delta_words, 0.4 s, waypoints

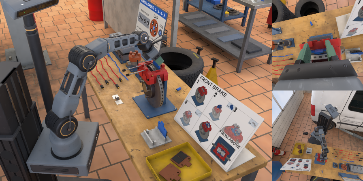R 115 726 1302, 54 80 24, 41 0 -91, 45. Base. Camera 1034, 0 58 81, 100 1 0

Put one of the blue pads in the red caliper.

R left 2 up 22 near 5 tipaway 0 open 30 B500500500
